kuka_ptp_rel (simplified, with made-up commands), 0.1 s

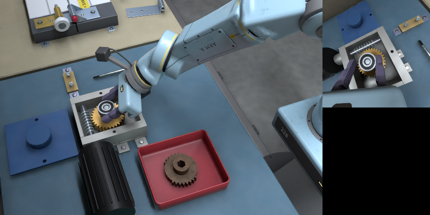R joints -15 37 -45 115 117 32 58, 627 -178 65, 72 -20 -66, -27 -96 0, 48. Torso joints 439. Camera 695 354 698, -22 -58 -78, -94 35 0

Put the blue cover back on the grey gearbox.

PTP_REL {A1 0.20, A2 -0.76, A3 0.43, A4 -0.45, A5 -1.09, A6 -1.08, A7 1.32}
